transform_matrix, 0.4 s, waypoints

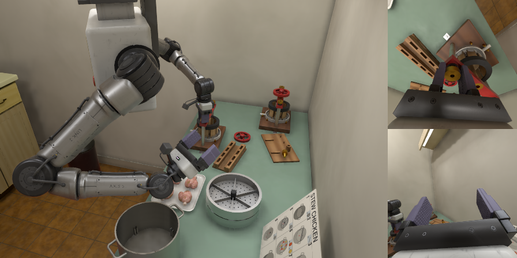R 199 -324 1256, 82 28 49, 28 -96 9, 94. L 356 210 1011, 0 0 -100, -6 100 0, 29. Base. Camera -6 -991 1757, 21 81 -54, 97 -25 0
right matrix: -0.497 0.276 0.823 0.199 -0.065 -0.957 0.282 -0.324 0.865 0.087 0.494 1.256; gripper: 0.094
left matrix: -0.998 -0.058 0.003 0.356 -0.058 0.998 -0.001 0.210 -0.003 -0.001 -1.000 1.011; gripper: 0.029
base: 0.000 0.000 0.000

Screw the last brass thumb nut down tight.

left matrix: -0.744 0.668 0.001 0.356 0.668 0.744 -0.002 0.210 -0.002 -0.001 -1.000 1.011; gripper: 0.039
